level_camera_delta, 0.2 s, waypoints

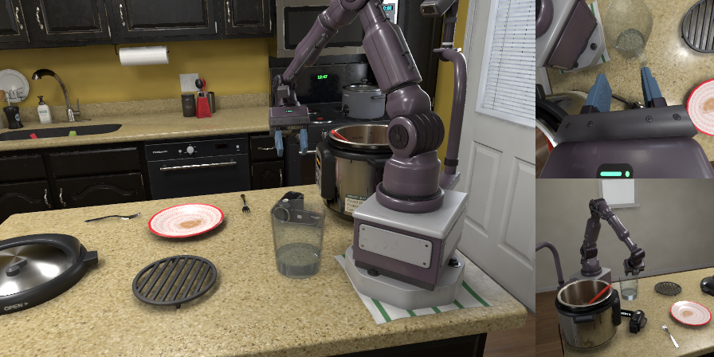R 49 261 908, 7 73 -68, -100 0 -10, 47. Camera 1420, -1 35 94, 100 4 0

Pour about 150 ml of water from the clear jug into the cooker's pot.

R481520475493472499500
